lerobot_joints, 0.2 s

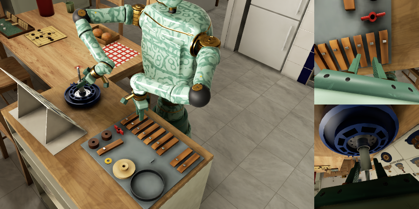R joints 103 29 -128 117 92 -119 8, 466 -264 98, 45 -60 -66, 79 61 -1, 40. L joints 89 37 -101 118 -130 95 31, 380 128 80, 0 -1 -100, -39 -92 1, 35. Torso joints 379. Base. Camera 1035 870 1033, -54 -52 -66, -71 70 4
{"right_j1.pos": 103.1, "right_j2.pos": 29.3, "right_j3.pos": -128.4, "right_j4.pos": 116.9, "right_j5.pos": 92.1, "right_j6.pos": -119.5, "right_j7.pos": 8.5, "right_grip.pos": 36, "left_j1.pos": 89.2, "left_j2.pos": 36.8, "left_j3.pos": -101.0, "left_j4.pos": 118.5, "left_j5.pos": -129.8, "left_j6.pos": 94.9, "left_j7.pos": 31.5, "left_grip.pos": 31, "t1.pos": 378.7, "forward.pos": 0.0, "left.pos": 0.0, "turn_left.pos": 0.0}

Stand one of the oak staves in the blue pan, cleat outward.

{"right_j1.pos": 103.1, "right_j2.pos": 29.4, "right_j3.pos": -128.4, "right_j4.pos": 116.9, "right_j5.pos": 92.0, "right_j6.pos": -119.5, "right_j7.pos": 8.5, "right_grip.pos": 36, "left_j1.pos": 86.3, "left_j2.pos": 31.8, "left_j3.pos": -99.5, "left_j4.pos": 115.6, "left_j5.pos": -132.3, "left_j6.pos": 96.3, "left_j7.pos": 42.7, "left_grip.pos": 31, "t1.pos": 378.7, "forward.pos": 0.0, "left.pos": -0.2, "turn_left.pos": 0.0}
